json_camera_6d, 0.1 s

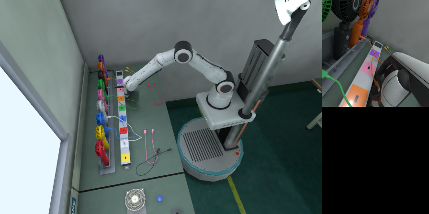R -279 -108 1555, -15 60 78, -13 -80 59, 7, tips 23 46 155, 26 85 156, 9 62 96, -14 57 87, -30 57 78. Base. Camera 1137, -1 -64 -77
{"arm": {"position": [-0.279, -0.108, 1.555], "rotation": [-0.980, 0.010, -0.198, -0.127, -0.799, 0.587], "gripper": 0.007, "thumb": [0.023, 0.046, 0.155], "index": [0.026, 0.085, 0.156], "middle": [0.009, 0.062, 0.096], "ring": [-0.014, 0.057, 0.087], "little": [-0.030, 0.057, 0.078]}, "base": [0.000, 0.000, 0.000]}

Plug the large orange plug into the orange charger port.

{"arm": {"position": [-0.278, -0.107, 1.557], "rotation": [-0.980, 0.010, -0.198, -0.127, -0.799, 0.587], "gripper": 0.006, "thumb": [0.024, 0.046, 0.154], "index": [0.026, 0.086, 0.157], "middle": [0.009, 0.062, 0.103], "ring": [-0.014, 0.057, 0.090], "little": [-0.030, 0.056, 0.083]}, "base": [0.000, 0.000, 0.000]}
